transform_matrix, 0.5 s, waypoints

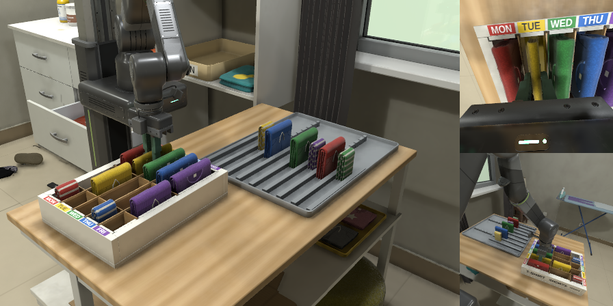R 477 -287 92, 0 0 -100, 100 6 0, 16. Base. Camera 1324 -944 638, -59 66 -45, 74 67 1
matrix: -0.059 0.998 0.003 0.477 0.998 0.059 -0.002 -0.287 -0.002 0.003 -1.000 0.092; gripper: 0.016
base: 0.000 0.000 0.000

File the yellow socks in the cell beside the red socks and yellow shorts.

matrix: -0.059 0.998 0.000 0.477 0.998 0.059 0.000 -0.288 0.000 0.000 -1.000 0.092; gripper: 0.034
